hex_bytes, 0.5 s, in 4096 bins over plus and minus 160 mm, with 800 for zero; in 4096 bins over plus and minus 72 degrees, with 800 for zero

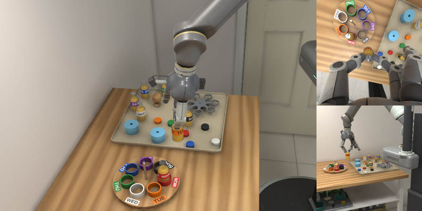R 7 661 880, -17 98 5, -3 -5 100, 16, tips 0 -22 175, 30 101 174, 0 17 177, -30 103 173. Camera 864, -5 57 82, 100 8 0

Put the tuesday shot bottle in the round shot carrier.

B5534E85B8328136E4FD9800800800800800800800800800800800800
